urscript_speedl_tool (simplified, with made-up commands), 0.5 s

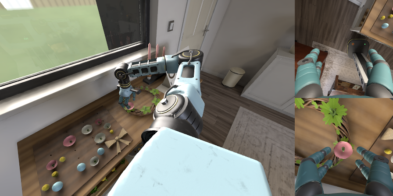R -119 478 436, 0 100 0, -35 0 -93, 60, tips 19 -38 131, 19 38 131, -19 38 131, -19 -38 131. L -390 298 -248, 0 100 0, 39 0 92, 112, tips 19 66 131, 19 -66 131, -19 -66 131, -19 66 131. Base. Head -67 45. Camera 580, 0 71 70, 100 0 0

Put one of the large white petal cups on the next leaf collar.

right: speedl(in_tool([-0.133, 0.166, -0.021, 0.00, 0.00, -0.50]), a=5)
right: rq_move(118)
right: set_thumb([0.000, 0.000, 0.000])
right: set_index([0.000, 0.000, 0.000])
right: set_middle([0.000, 0.000, 0.000])
right: set_ring([0.000, 0.000, 0.000])
left: speedl(in_tool([0.001, 0.000, 0.000, 0.00, 0.00, 0.00]), a=5)
left: rq_move(0)
left: set_thumb([0.000, 0.000, 0.000])
left: set_index([0.000, 0.000, 0.000])
left: set_middle([0.000, 0.000, 0.000])
left: set_ring([0.000, 0.000, 0.000])
set_base([0.000, 0.000, 0.000])
set_head([0.00, 0.00])
